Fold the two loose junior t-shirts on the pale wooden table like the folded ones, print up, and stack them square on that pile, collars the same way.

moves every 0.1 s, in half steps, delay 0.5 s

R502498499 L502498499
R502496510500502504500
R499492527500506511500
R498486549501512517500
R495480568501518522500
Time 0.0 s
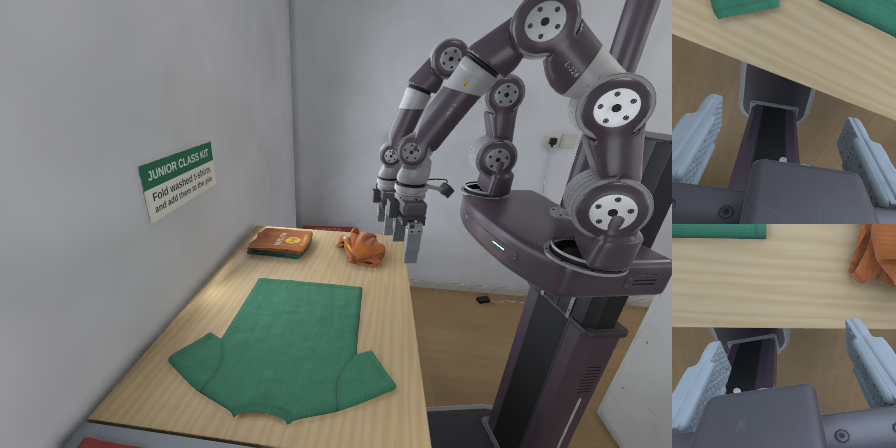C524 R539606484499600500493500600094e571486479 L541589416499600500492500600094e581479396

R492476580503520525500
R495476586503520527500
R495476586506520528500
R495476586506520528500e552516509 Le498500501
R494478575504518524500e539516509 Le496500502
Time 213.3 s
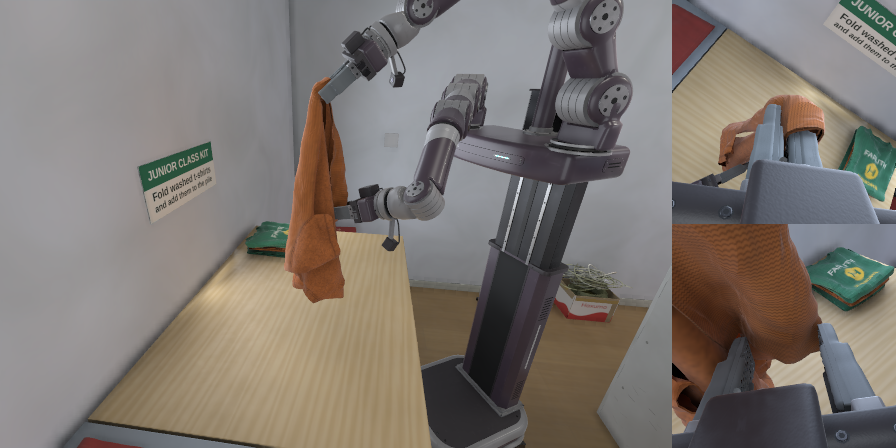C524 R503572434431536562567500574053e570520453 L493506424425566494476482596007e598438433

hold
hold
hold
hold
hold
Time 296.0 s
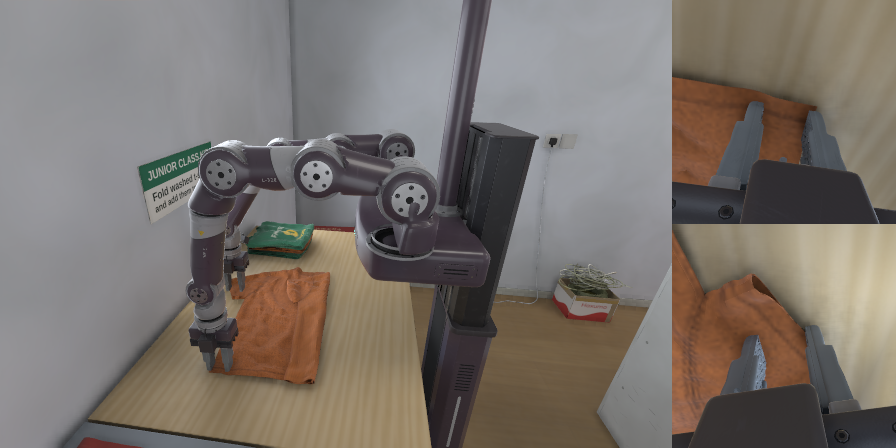C524 R418660474500600500400500506035e462549477 L431660395500600500400500506033e453537393

R511504500499500498495 L509504500500500500495
R513504501 L511502500
R513506501499500498495 L511502500500500500495
R513504501 L511504500
R513504501500500500493 L511504500500500500493
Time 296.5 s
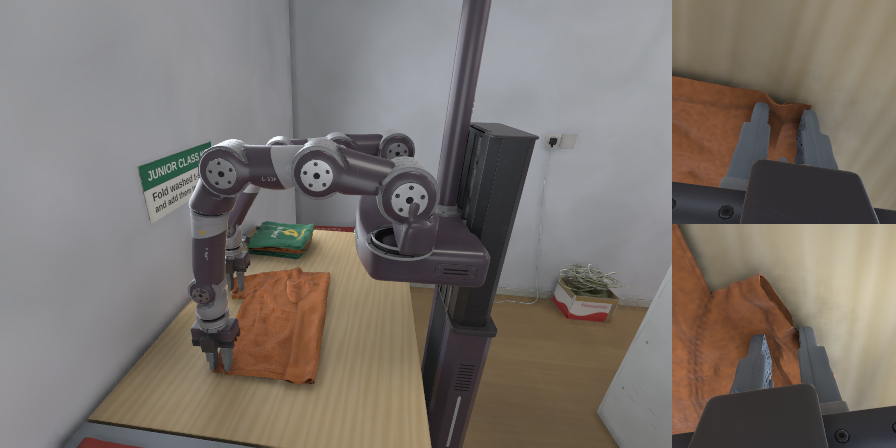C524 R419660474499600500400499506025e462548477 L432660395500600500400500506024e453537393

R511504500500500500493 L511504500500500500493
R508504499501500497495
hold
R504504500 L506502499
hold
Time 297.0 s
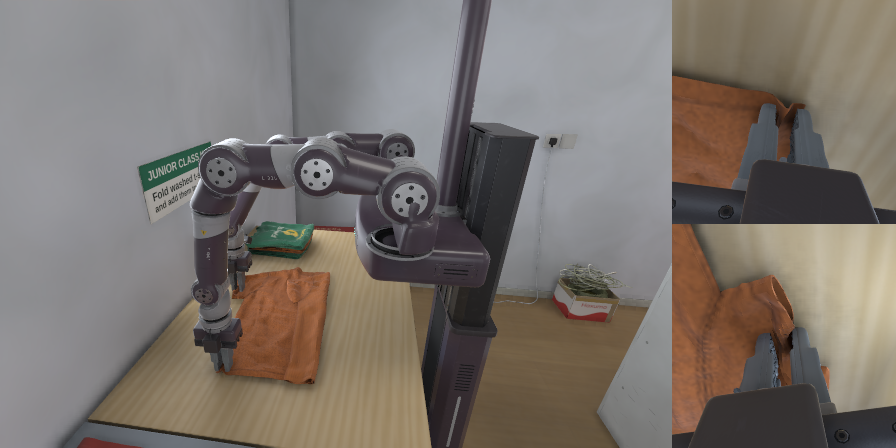C524 R420660474499600500400499506007e462547477 L434660395499600500400499506006e453536393

L504504500
hold
hold
hold
hold
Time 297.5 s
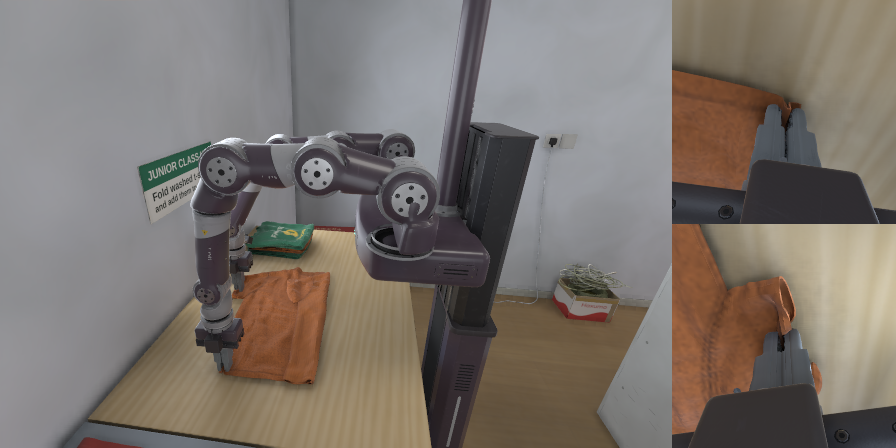C524 R421660474500600500400500506004e462546477 L434660395499600500400499506006e453536393

hold
hold
hold
R504506500
hold
R504504500
L504502500
hold
L504504500
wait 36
R503498501 L503498501501500497500
R501492502 L503492501
R495486504 L500486500501500497495
R490482507498500501500 L500482500
R486482508 L500484500
R484484507 L501490502
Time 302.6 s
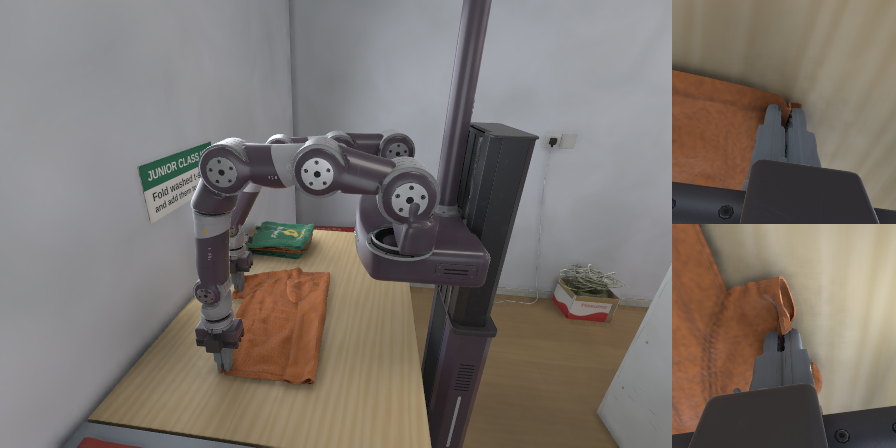C524 R421660474500600500400500506004e462546477 L434660395499600500400499506006e453536393

R485490507 L500494500
R489494505 L500496500
hold
hold
hold
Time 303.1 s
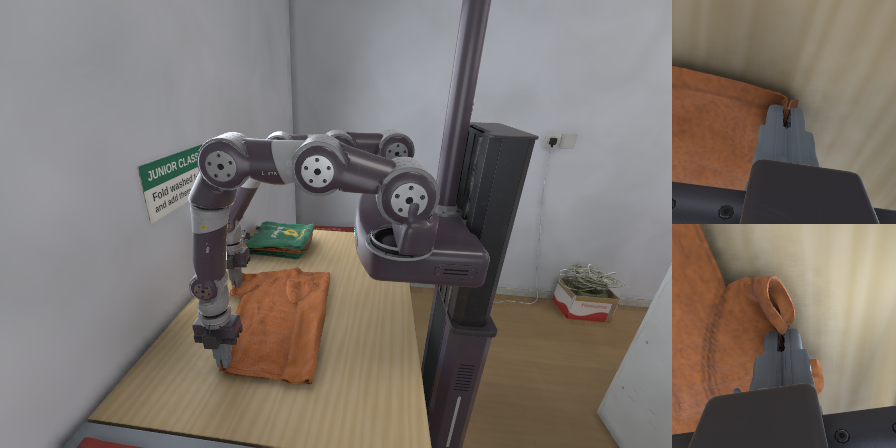C524 R418656475500600499400500506004e462545478 L434657395501600500400501506004e454533393

hold
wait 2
R503490501 L503496501
R504478500501502502500 L504494500499500503500
R511464500 L504490500500500504500
R519458498501500502500 L506490499500500504500
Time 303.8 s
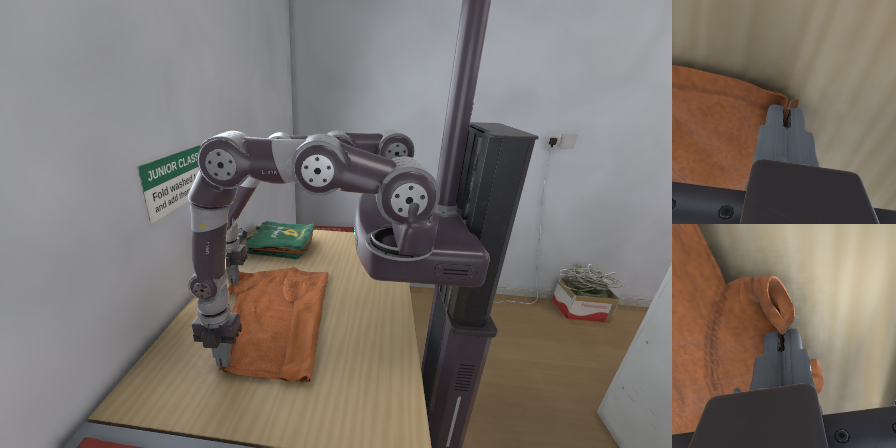C524 R416655476500600499400500506004e462545479 L434656395501600500400501506004e454533393

R525456497501500502500 L508490499
R530460498 L509490500499500503500
R536464497500500500500 L509490500
R539468498498500501500 L511492500
R540472497499500503500 L511492500501500502500
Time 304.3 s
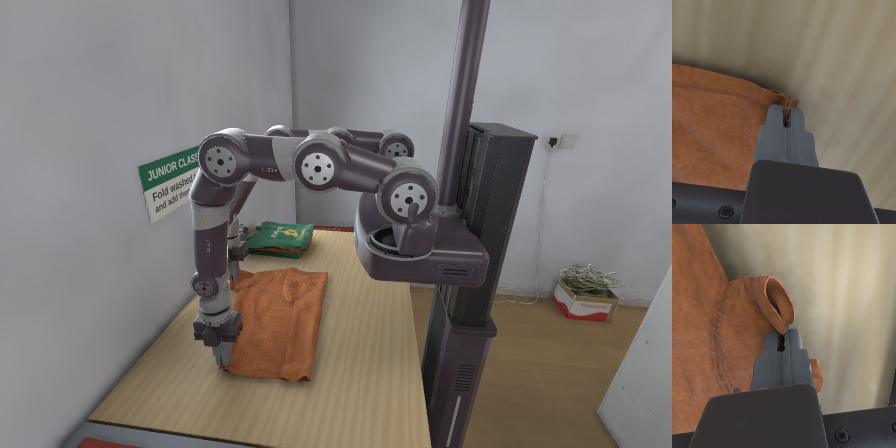C524 R417650476499600500400499507004e462540479 L434655395499600500400499506004e454531393

R545478497 L513492501
R547480497 L513494501
R549484496500500500500 L513496501501500502500
R549488496 L513496499
R549492496498500501500 L513496499499500503500
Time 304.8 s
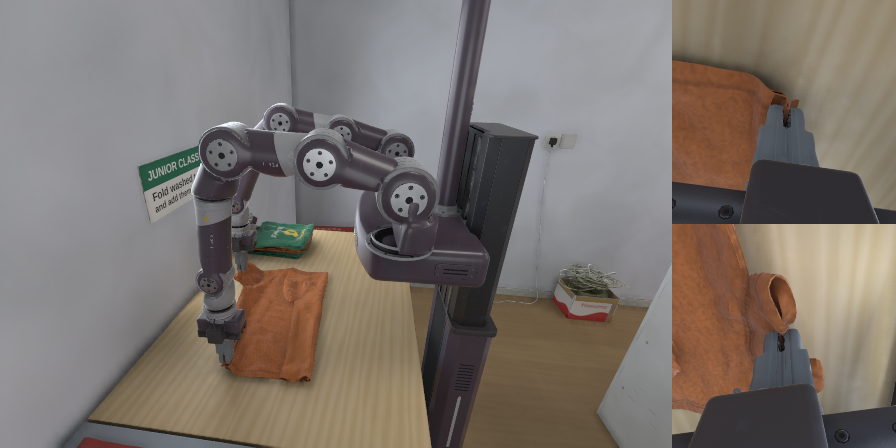C524 R426641475497600500400497507004e464526478 L436653395497600500400497506004e455529393

R549494496499500503500 L515498500
R549496496 L515500500501500502500
R549500496 L513500501
R549504496500500500500 L513500499
R549506496 L513500499499500503500
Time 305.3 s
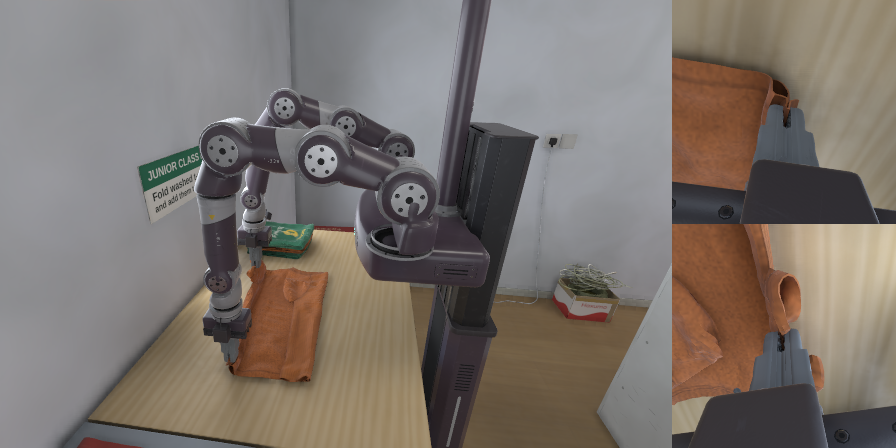C524 R438637474496600500400496507004e467516477 L439652395495600500400495506004e455527393

R549510496501500502500e500498496 L513500499e509502500
R549514496499500503500e498504496 L513500501e509504500
R547516497 L513502501501500502500
R544522496 L513504499
R540526497501500502500 L513504499501500502500
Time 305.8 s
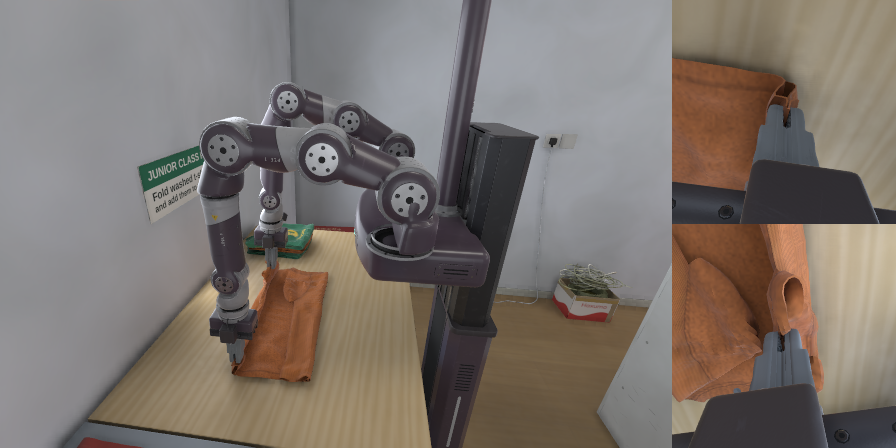C524 R451637473494600499400494507004e469512475 L442652394494600500400494506004e456527393

R536530497499500503500 L509506500
R532532499499500503500 L509506500499500503500
R528538498499500503500 L509508500
R522540499 L506508499499500503500
R513534499499500503500 L504506500
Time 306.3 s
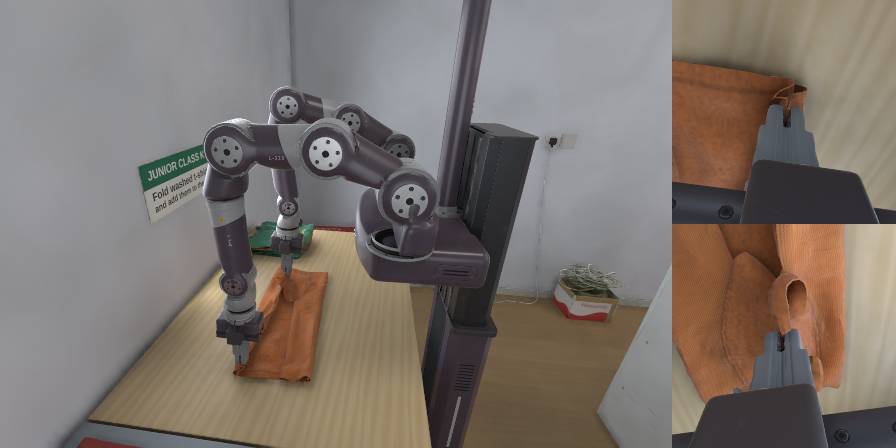C524 R463642472493600499400493507004e469515473 L446653394492600501400492506004e457527393

R508524499 L503504501501500502500
R504512500
hold
hold
R503498501501500502511 L502498499500500500511
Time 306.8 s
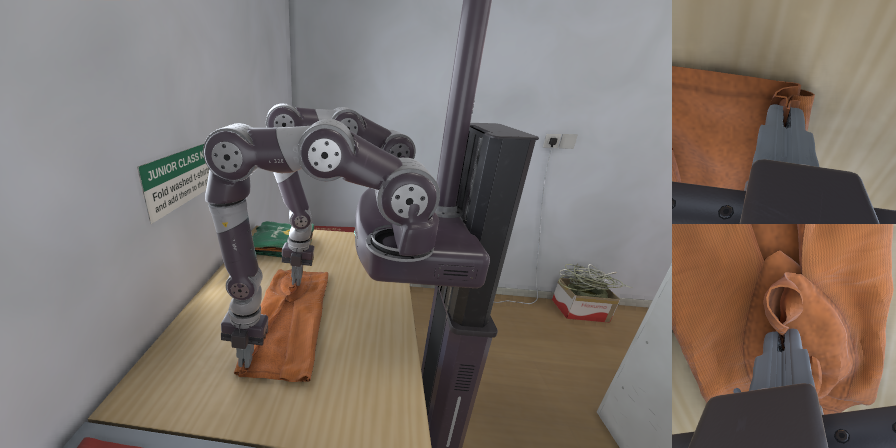C524 R469653471491600499401491507004e467526471 L447656394490600500401491506004e457529393

R507498501 L508498499
R513498501500500500509 L513498501500500500507
R521496497 L522498499
R525496497 L528496498
R530496499 L530496499
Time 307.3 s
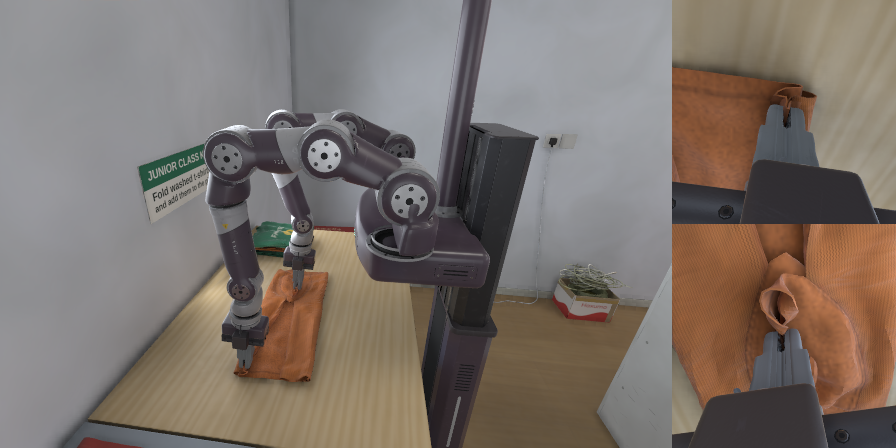C524 R470655471490600498401490507004e466529470 L447656394490600500401490506006e456530393

R530496499 L529498500
R528496498 L530498498
R530496498 L530496498500500500503
R528492498 L526490499
R524486500500500500503 L524484500
